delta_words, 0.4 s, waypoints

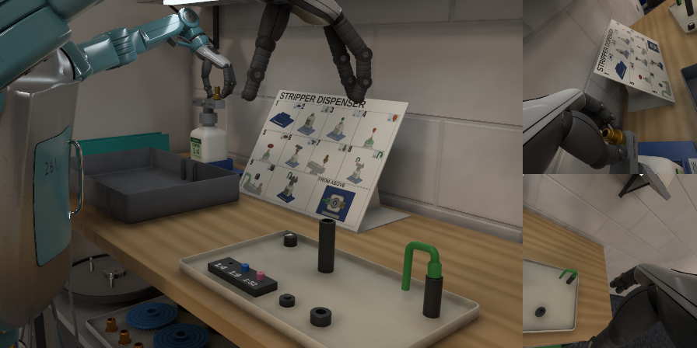R 46 47 596, 0 100 0, 100 0 10, 96, tips 15 -12 123, 21 106 124, 4 106 125. L -125 133 1556, 0 100 0, -96 0 28, 24, tips 16 -25 124, 24 -64 125, 6 -64 125. Base. Camera 381, 0 23 97, 100 -1 0

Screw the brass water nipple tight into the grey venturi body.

R right 0 L down 1 ccw 17 tipleft 1 open 12t499504500i500493500m500492500 B500500500
